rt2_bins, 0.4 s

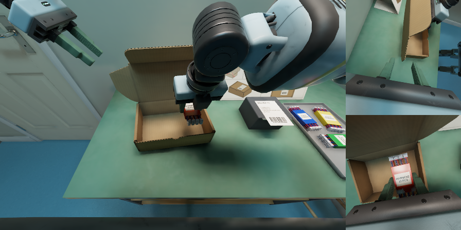R 478 -55 125, 29 4 -96, 14 -99 0, 46. L 552 214 250, 0 -59 -81, -100 -2 1, 46. Base. Head 0 50. Camera 227 0 387, 65 0 -76, 0 -100 0

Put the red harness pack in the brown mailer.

0 123 196 116 128 128 128 161 128 128 128 128 128 128 149 128 128 128 128 128
